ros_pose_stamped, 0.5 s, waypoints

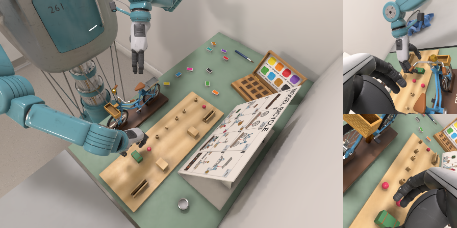R 524 -135 68, -2 -12 -99, 8 99 -12, 46, tips 15 16 124, 24 78 125, 7 77 125. L 373 53 239, -1 -10 -99, -78 63 -6, 46, tips 15 -16 124, 24 -77 125, 7 -77 126. Base. Camera 797 -277 735, -34 43 -84, 74 67 5
right_pose: {position: {x: 0.5238, y: -0.1352, z: 0.0682}, orientation: {x: -0.042, y: -0.997, z: 0.062, w: 0.006}}
right_gripper: {position: 0.0462}
right_thumb: {thumb_x: 0.0151, thumb_y: 0.0163, thumb_z: 0.1241}
right_index: {index_x: 0.0238, index_y: 0.0776, index_z: 0.1252}
right_middle: {middle_x: 0.0067, middle_y: 0.0775, middle_z: 0.1250}
left_pose: {position: {x: 0.3731, y: 0.0525, z: 0.2393}, orientation: {x: 0.429, y: -0.902, z: 0.044, w: 0.026}}
left_gripper: {position: 0.0458}
left_thumb: {thumb_x: 0.0150, thumb_y: -0.0164, thumb_z: 0.1241}
left_index: {index_x: 0.0241, index_y: -0.0771, index_z: 0.1251}
left_middle: {middle_x: 0.0067, middle_y: -0.0773, middle_z: 0.1255}
base: {forward: 0.0000, left: 0.0000, turn_left: 0.000}

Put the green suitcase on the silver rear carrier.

right_pose: {position: {x: 0.5384, y: -0.1275, z: 0.0482}, orientation: {x: -0.040, y: -0.997, z: 0.065, w: 0.002}}
right_gripper: {position: 0.0463}
right_thumb: {thumb_x: 0.0152, thumb_y: 0.0159, thumb_z: 0.1241}
right_index: {index_x: 0.0238, index_y: 0.0773, index_z: 0.1254}
right_middle: {middle_x: 0.0066, middle_y: 0.0776, middle_z: 0.1249}
left_pose: {position: {x: 0.3725, y: 0.1730, z: 0.2293}, orientation: {x: 0.337, y: -0.935, z: 0.094, w: 0.055}}
left_gripper: {position: 0.0461}
left_thumb: {thumb_x: 0.0146, thumb_y: -0.0162, thumb_z: 0.1241}
left_index: {index_x: 0.0239, index_y: -0.0778, index_z: 0.1252}
left_middle: {middle_x: 0.0067, middle_y: -0.0774, middle_z: 0.1256}
base: {forward: -0.0006, left: -0.0001, turn_left: 0.000}
